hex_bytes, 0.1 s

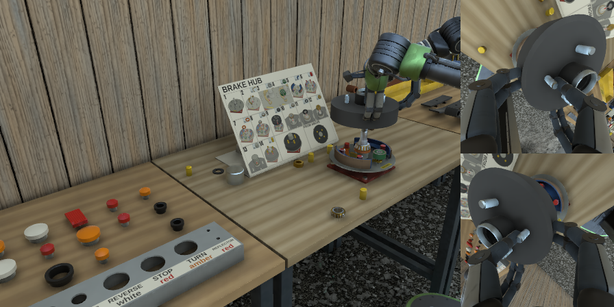R 451 389 1146, -37 93 7, 92 38 -12, 48, tips 0 -34 145, 12 31 147, -12 31 146. L 368 389 1084, 4 93 38, 13 -38 92, 48, tips 0 34 144, 12 -31 146, -12 -31 146. Base. Camera 618, -2 43 90, 100 5 0

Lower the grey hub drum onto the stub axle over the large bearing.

802809807800800800BCF8008008008008008008008008007FE80380D800800800BCF800800800800800800800800800800800800
